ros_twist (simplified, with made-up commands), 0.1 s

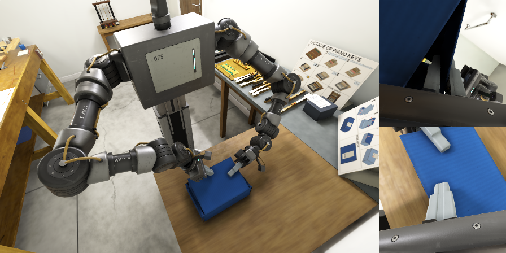R 434 -34 961, 15 55 -82, 97 -26 0, 0. L 464 48 923, 23 -97 -11, 37 -2 93, 9. Base. Camera 752 -210 1632, -64 24 -73, 44 89 -10

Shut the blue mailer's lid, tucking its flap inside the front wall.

right_twist: {linear: {x: 0.000, y: 0.000, z: 0.000}, angular: {x: 0.00, y: 0.00, z: 0.00}}
right_gripper: {position: 0.000}
left_twist: {linear: {x: -0.007, y: 0.001, z: -0.003}, angular: {x: 0.00, y: 0.00, z: 0.00}}
left_gripper: {position: 0.024}
cmd_vel: {linear: {x: 0.000, y: 0.000}, angular: {z: 0.00}}
